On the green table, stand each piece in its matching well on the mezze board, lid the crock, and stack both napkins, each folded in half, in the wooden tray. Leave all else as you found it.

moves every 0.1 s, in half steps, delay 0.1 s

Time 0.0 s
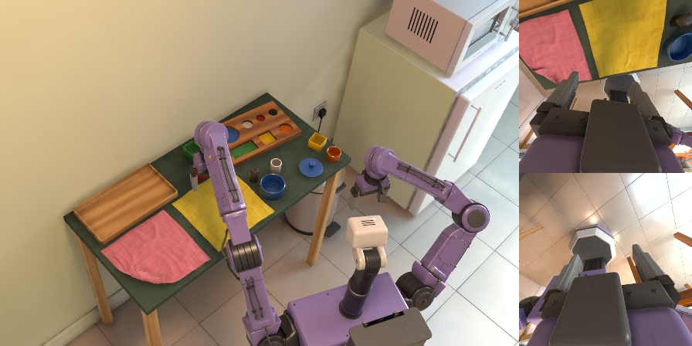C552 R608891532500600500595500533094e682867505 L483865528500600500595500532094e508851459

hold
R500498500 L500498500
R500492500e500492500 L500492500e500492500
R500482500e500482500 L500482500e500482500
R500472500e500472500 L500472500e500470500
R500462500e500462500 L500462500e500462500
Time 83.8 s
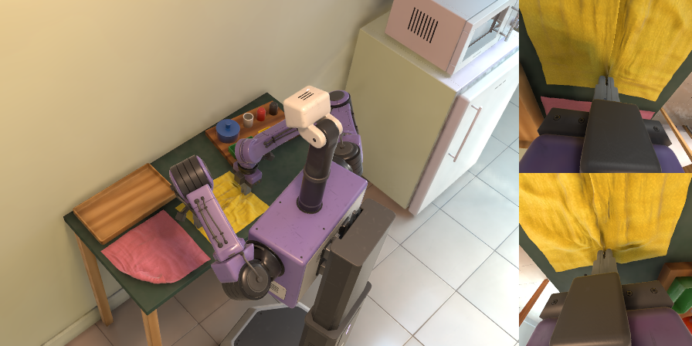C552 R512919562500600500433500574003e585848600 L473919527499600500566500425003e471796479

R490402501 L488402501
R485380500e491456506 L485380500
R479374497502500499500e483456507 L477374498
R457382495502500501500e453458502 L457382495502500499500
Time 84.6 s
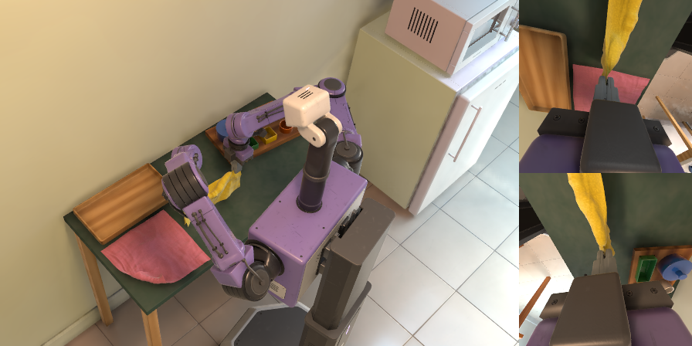C552 R501887561498600502433497574003e575836601 L462887527497600503567504426003e469780459

R368478478517500516500 L366478478514500515500
R365484476515500517500 L366484478514498515500
R368484478515500517500 L366484478516498514500
R366484478515498517500e397500449 L367484476516500514500
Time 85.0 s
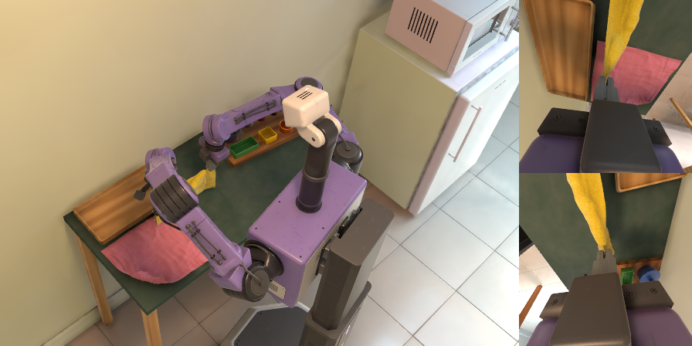C552 R479882558491599511434486574003e555833596 L440882523490599511566515426003e463780450

R366484480517498516500e401502442 L366484478516500514500e459524455
R364488489517500518500e409508438 L364486489517500516500e460530465
R366490501520500520500e419508437 L366490501517498518500e461540477
R375494519517500518500e432510442 L374492517515500517500e464542497
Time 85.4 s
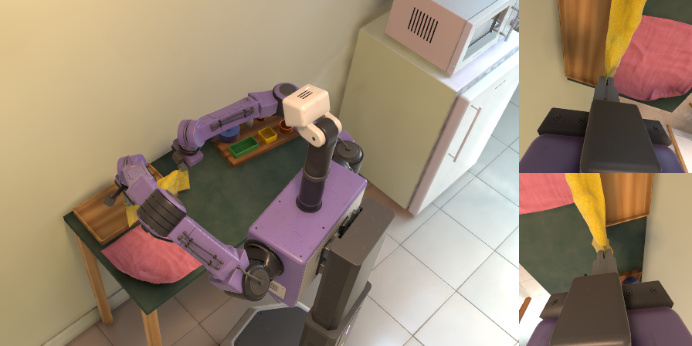C552 R457879554483597520435474571003e538832587 L418880520483596520565527428003e456784442

R385498535514498515500e444514445 L387496533514500515500e464548514
R398504550512500513500e455514454 L397502548511500511500
R405508563511500511500 L407506562511500511500
R414512573512500513500 L414508573511500511500
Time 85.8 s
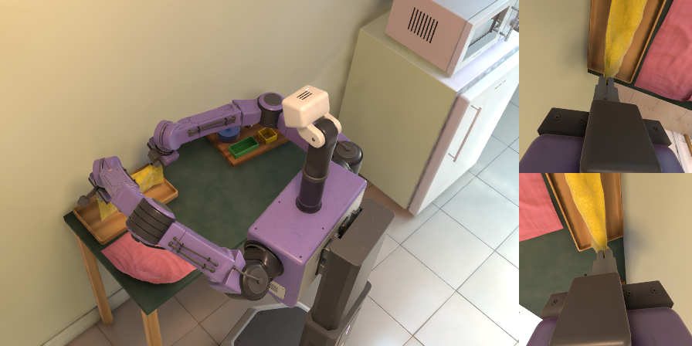C552 R437878559475593528438463569003e527834577 L397879524475593528562538431003e450792443

R421512577511498511500 L423510577511500511500
R437510567511498511500 L440508568511500510500
R456508551508500508500e483514476 L458506553508500508500e494538533
R475506531 L478502533e496526524
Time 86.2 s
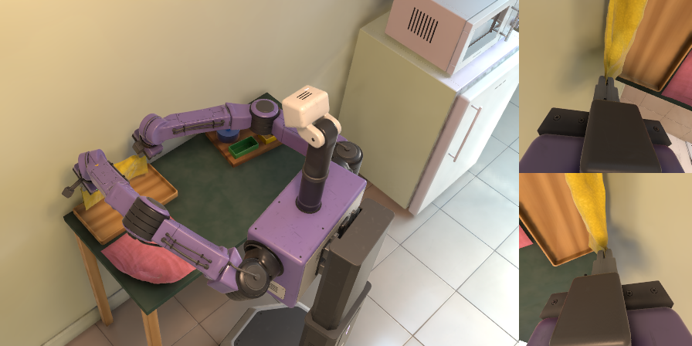C552 R423880571470589533440455566003e522835571 L383881536470589533560545434003e446804453

R490504515503500503500
hold
hold
R501500502
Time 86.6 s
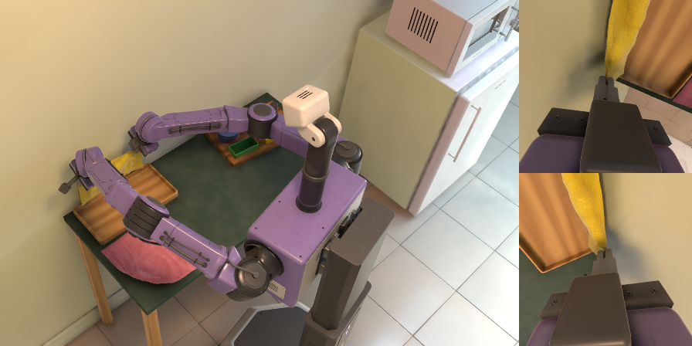C552 R420881574468588535441452565003e520837569 L380881539468588535559548434003e446807456

hold
hold
hold
hold
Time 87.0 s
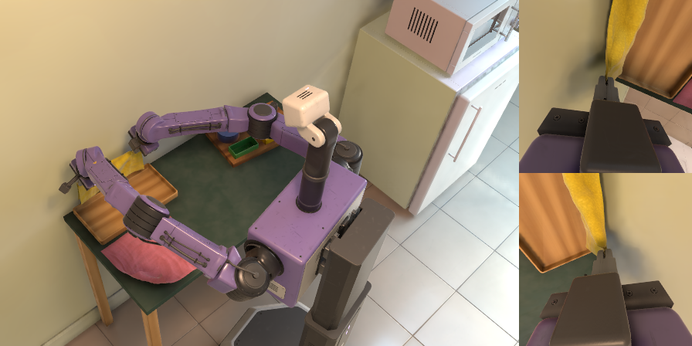C552 R420881574468588535441452565003e520837569 L381881540468588535559548435003e446807456

hold
R501512498 L503514497
R505526497 L505526497502498499500
R509542494 L509542494
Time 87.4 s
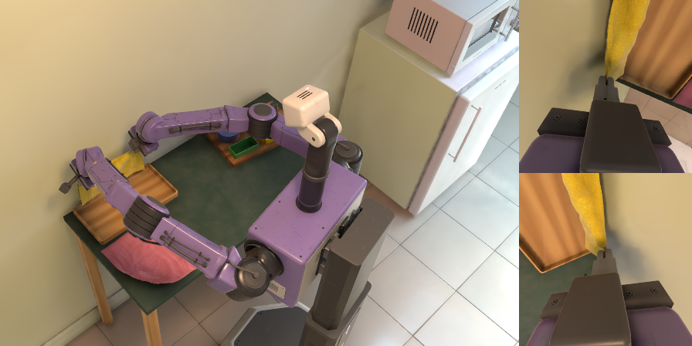C552 R420881575468588535441452565003e520837569 L381881540468588535559548435003e446807456

R512550492 L511550489
R520556482499500496500 L521556480497500497500
R528556472494500493500 L529556469495500495500
R535558462492500492500e511528511 L535556462492500494500
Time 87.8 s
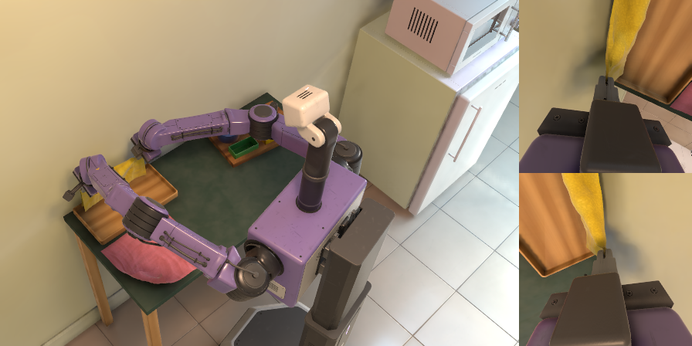C552 R422889573468588535441452565003e522840571 L383889538468588536559548435003e445808455

R540558458492500492500 L539556459492500492500
R540558458492500492500 L542558456491500490500
R540556458492500492500 L542556458491500490500
R540556456491500490500 L542556456490500492500
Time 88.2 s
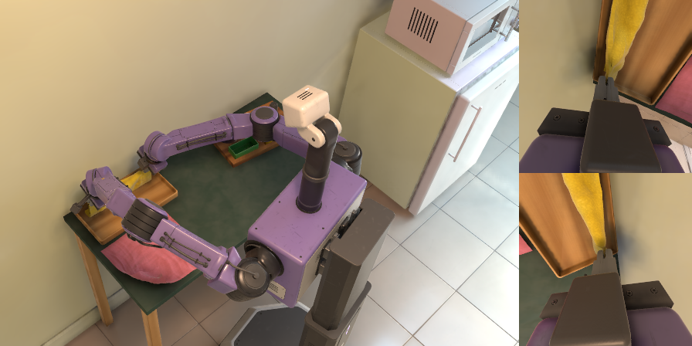C552 R428899566472591531439458567003e524844573 L389899531472591531561542433003e445807454

R542556456491500490500e512530505 L542556456490500492500
R542556456489500490500 L541556454490500492500
R540556456490500492500 L540556456492500492500
R535550462492500494500 L535550462492500492500
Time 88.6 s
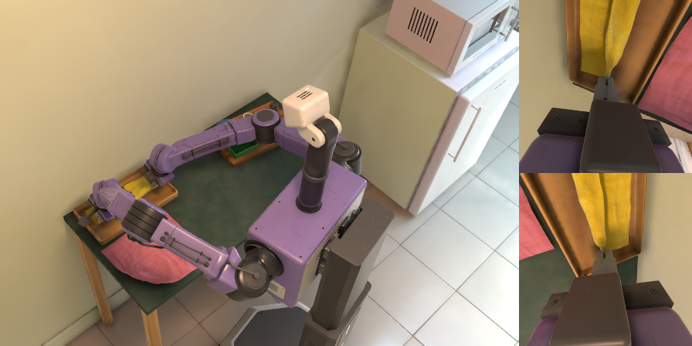C552 R435908559477594527437465569003e526848574 L396908524476593526563536431003e445806453

R529540467494500493500 L529540469494500493500
R520526480 L520524480495500495500
R510512491497500497516 L510512489498500499515
R503502497 L503502497
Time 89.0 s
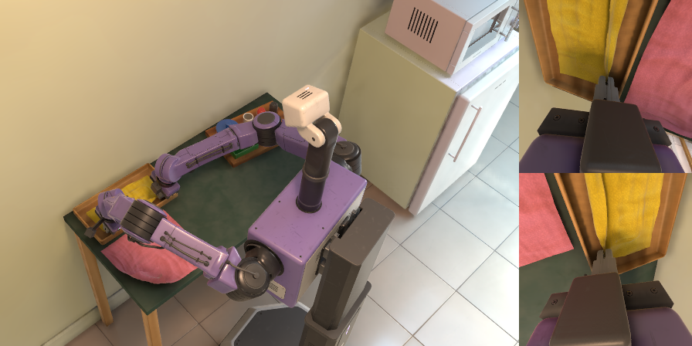C552 R440916553480595523436470570003e527851574 L401916518480595522565530430003e444807453

R500498500 L500498500500500500500
R500496500 L500496500
R500494500 L500496500
L500496500
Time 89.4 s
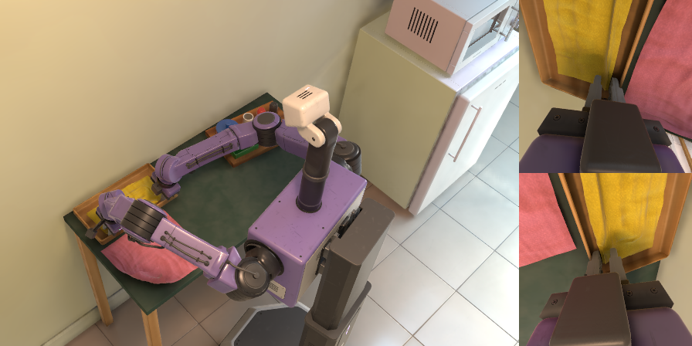C552 R440916553481596522436471571019e527851574 L401916518480595522565530430018e445807453

hold
hold
hold
R500486500 L500484500
R503470497e502492506 L503466497
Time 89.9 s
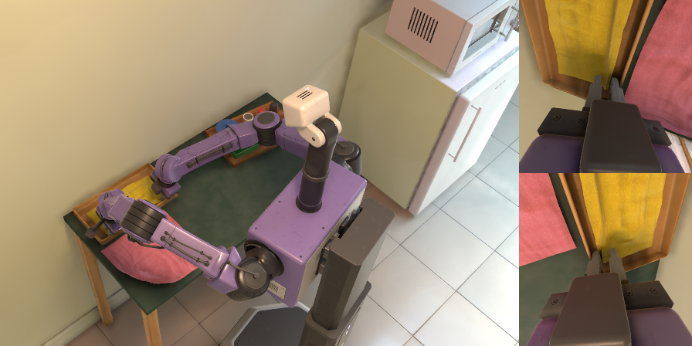C552 R440915553481596522436471571019e527851574 L401915518480595522565530430018e445806453

R519450487498500499500e506480515 L523450486501496496500
R540442473492500494526e514478523 L546448469503490489532
R570452452487502489500e523476531 L575462447503482481500
R593468438484502486500e528480534 L597482428503476474500
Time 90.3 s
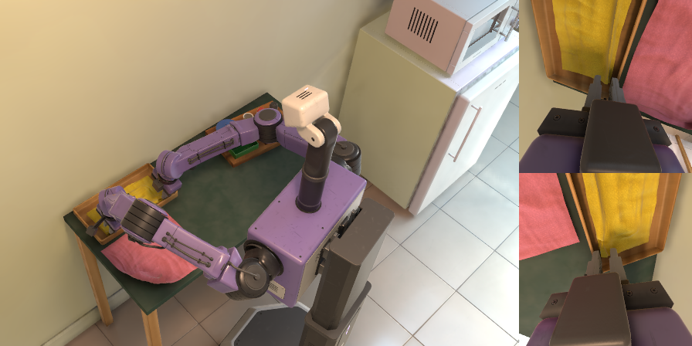C552 R443909551481596521435472571030e528848576 L404909516481596522567529431032e446801449

R608482425481502482500e532486535 L613498418504472470500
R612486424480500480500e531488531 L618504416506470469500
R612488424480500480500e525490524 L620504416506470469500
R607488430481502482500e525492522 L620504414504472470500
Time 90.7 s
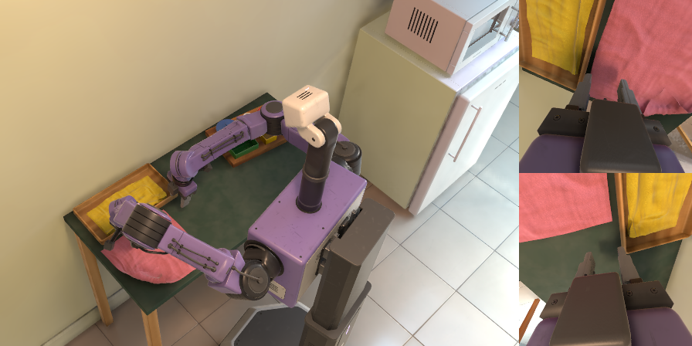C552 R459904540489599511434485574045e533845582 L421907503493597523580520443050e449792439

R586490442486502485500e519492518 L618504416504472470500
R563494458489502489500e511494510 L613504420504474470500
R535498476e505498505 L592502436504478476500
R516500490497500495500 L566502453501484481500
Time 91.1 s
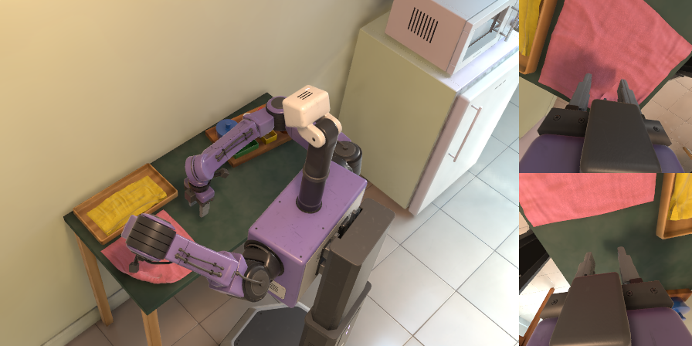C552 R474902529497600502434497575045e537844585 L440907489505596526590507457050e453787427

L537502476
L518502489498496494500
hold
hold
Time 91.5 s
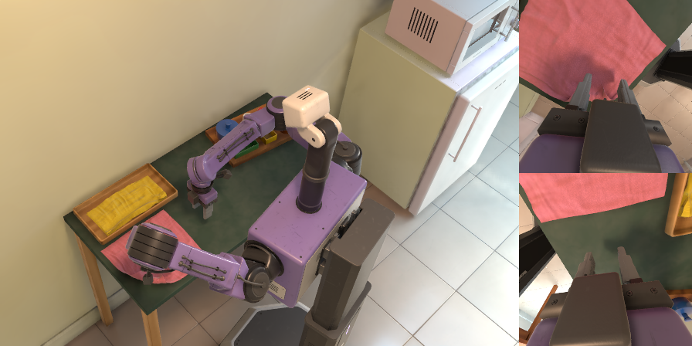C552 R476902528500600500434499575045e537844586 L449907483510596527593500464050e454786422

hold
hold
hold
L492510502500496500460
L487522506502490499460
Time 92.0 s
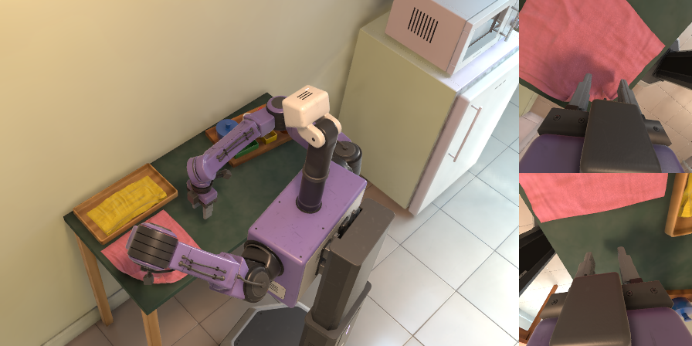C552 R476902528500600500434500575045e537844586 L449908483511596527593500464050e454786422

L476536511502482499461
L471544514502478499500
L476542511500482500500
L485534506501488502500
